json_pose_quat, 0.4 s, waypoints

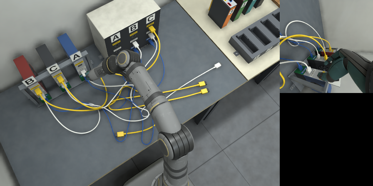R 586 19 197, 61 0 -79, 3 100 2, 17, tips 12 19 104, 12 59 105, 6 37 62. Base. Camera 89 123 1127, 32 -21 -92, -55 -84 0
{"arm": {"position": [0.586, 0.019, 0.197], "rotation": [0.322, 0.015, 0.946, 0.003], "gripper": 0.017, "thumb": [0.012, 0.019, 0.104], "index": [0.012, 0.059, 0.105], "middle": [0.006, 0.037, 0.062]}, "base": [0.000, 0.000, 0.000]}

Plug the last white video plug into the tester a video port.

{"arm": {"position": [0.586, 0.013, 0.197], "rotation": [0.323, 0.016, 0.946, 0.006], "middle": [0.005, 0.037, 0.061]}, "base": [-0.004, -0.057, -0.004]}
